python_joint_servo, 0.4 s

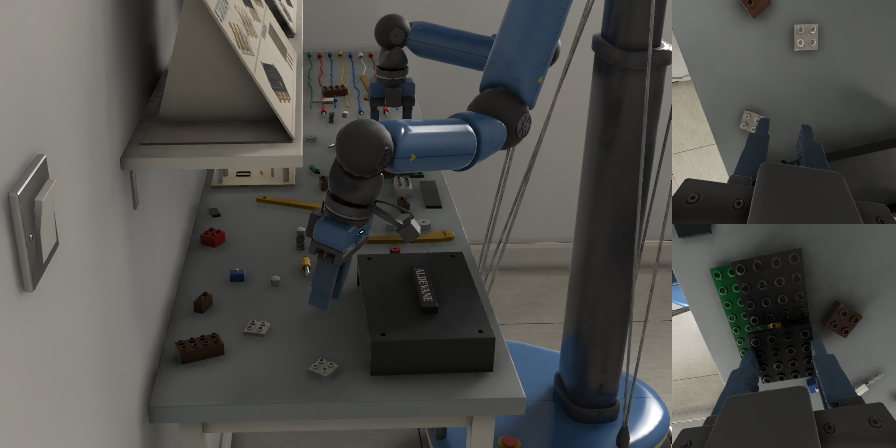R joints -8 -19 124 0 -105 -82, 313 -183 839, 0 1 -100, 100 0 0, 56. L joints 45 22 82 10 -95 -70, 476 557 872, 23 -1 -97, -44 -89 -9, 31. Torso joints 706. Base. Camera 509 1688 1505, -4 -91 -42, -100 4 -1
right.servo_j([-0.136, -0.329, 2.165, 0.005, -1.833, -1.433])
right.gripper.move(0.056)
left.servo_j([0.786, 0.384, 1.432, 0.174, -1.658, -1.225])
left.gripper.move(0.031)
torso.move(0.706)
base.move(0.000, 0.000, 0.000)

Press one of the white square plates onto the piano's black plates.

right.servo_j([-0.141, -0.324, 2.161, 0.000, -1.841, -1.429])
right.gripper.move(0.045)
left.servo_j([0.793, 0.623, 0.914, 0.039, -1.498, -1.414])
